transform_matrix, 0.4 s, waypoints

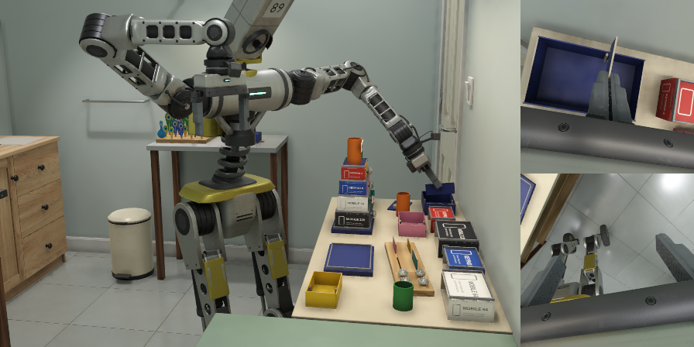R 362 -293 375, 0 0 -100, 0 -100 0, 110. L 319 589 92, 45 37 -81, 64 -77 0, 1. Base. Camera 1486 -1078 577, -76 61 -22, 62 78 -2
right matrix: 1.000 -0.002 0.001 0.362 -0.002 -1.000 0.000 -0.293 0.001 0.000 -1.000 0.375; gripper: 0.110
left matrix: 0.624 0.637 0.453 0.319 0.515 -0.771 0.375 0.589 0.588 -0.001 -0.809 0.092; gripper: 0.001
base: 0.000 0.000 0.000

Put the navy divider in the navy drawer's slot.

left matrix: 0.627 0.637 0.450 0.318 0.515 -0.771 0.374 0.587 0.585 -0.003 -0.811 0.087; gripper: 0.000
